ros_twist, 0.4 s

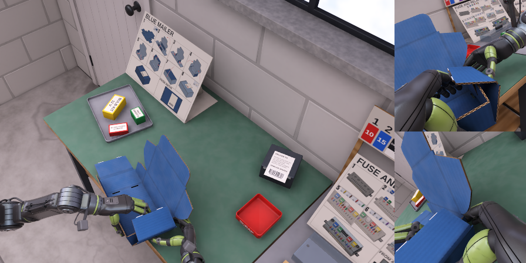R 505 -94 912, -31 90 -31, 95 26 -17, 94, tips 15 -6 124, 21 103 125, 4 103 126, -12 104 122, -28 101 104. L 440 -27 919, 15 -42 -89, -91 29 -29, 79, tips 15 2 124, 21 -92 125, 4 -92 125, -12 -92 122, -27 -93 108. Base. Camera 236 -541 2012, 43 47 -77, 74 -67 0

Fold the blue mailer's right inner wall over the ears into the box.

right_twist: {linear: {x: 0.000, y: 0.000, z: 0.000}, angular: {x: 0.00, y: 0.00, z: 0.00}}
right_gripper: {position: 0.095}
right_thumb: {thumb_x: 0.000, thumb_y: 0.000, thumb_z: 0.000}
right_index: {index_x: -0.001, index_y: 0.004, index_z: 0.000}
right_middle: {middle_x: 0.000, middle_y: 0.000, middle_z: 0.000}
right_ring: {ring_x: 0.000, ring_y: 0.000, ring_z: 0.000}
right_little: {little_x: 0.000, little_y: 0.000, little_z: 0.000}
left_twist: {linear: {x: 0.004, y: -0.028, z: -0.048}, angular: {x: 0.16, y: 0.47, z: 0.00}}
left_gripper: {position: 0.072}
left_thumb: {thumb_x: 0.001, thumb_y: -0.005, thumb_z: 0.001}
left_index: {index_x: 0.000, index_y: 0.000, index_z: 0.000}
left_middle: {middle_x: 0.000, middle_y: 0.000, middle_z: 0.000}
left_ring: {ring_x: 0.000, ring_y: 0.000, ring_z: 0.000}
left_little: {little_x: 0.000, little_y: 0.000, little_z: 0.000}
cmd_vel: {linear: {x: 0.000, y: 0.000}, angular: {z: 0.000}}
